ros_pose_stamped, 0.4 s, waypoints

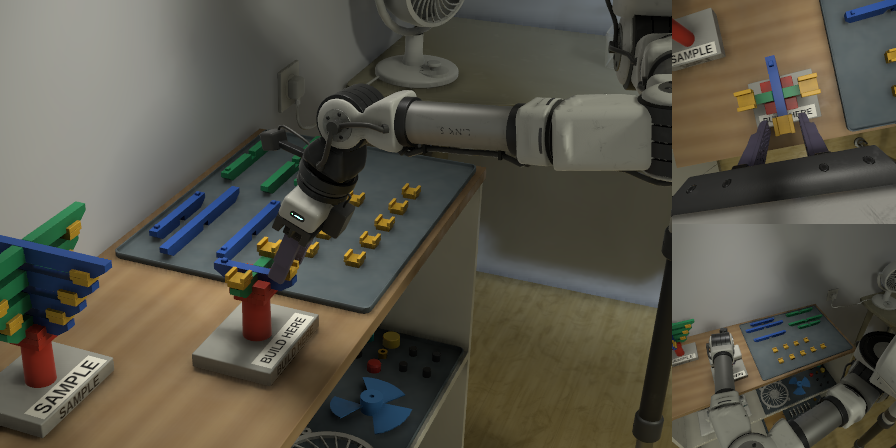R 712 169 136, 35 -15 -93, -39 -92 0, 40. Base. Camera 647 1374 814, 0 -89 -46, -100 -1 1
pose: {position: {x: 0.7116, y: 0.1688, z: 0.1364}, orientation: {x: 0.962, y: -0.195, z: 0.189, w: 0.039}}
gripper: {position: 0.0401}
base: {forward: 0.0000, left: 0.0000, turn_left: 0.000}

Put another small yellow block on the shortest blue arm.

pose: {position: {x: 0.7042, y: 0.1501, z: 0.1768}, orientation: {x: 0.954, y: -0.228, z: 0.188, w: 0.045}}
